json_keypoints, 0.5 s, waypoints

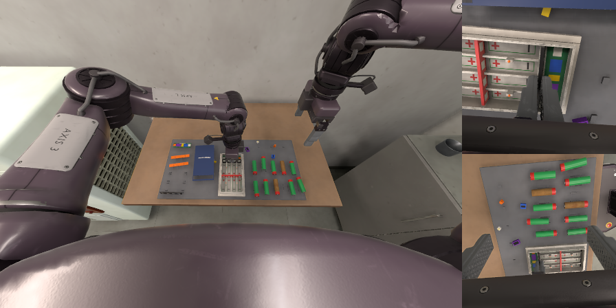R 444 -224 268, 0 0 -100, -100 0 0, 110. L 461 -5 42, -1 0 -100, 100 -1 -1, 4. Base. Head 0 58. Camera 124 -2 625, 53 0 -85, 0 -100 0
{"right": {"points": [443.9, -224.3, 388.2, 508.8, -224.2, 268.2, 378.8, -223.8, 268.3]}, "left": {"points": [462.6, -5.2, 161.6, 472.9, -5.4, 41.5, 449.4, -5.1, 41.8]}, "base": [0.0, 0.0, 0.000], "head": [-0.001, 1.012]}

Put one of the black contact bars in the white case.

{"right": {"points": [444.2, -224.3, 388.1, 509.0, -224.4, 268.0, 379.0, -224.0, 268.2]}, "left": {"points": [463.1, -5.3, 151.2, 472.5, -5.4, 31.2, 452.4, -5.1, 31.3]}}
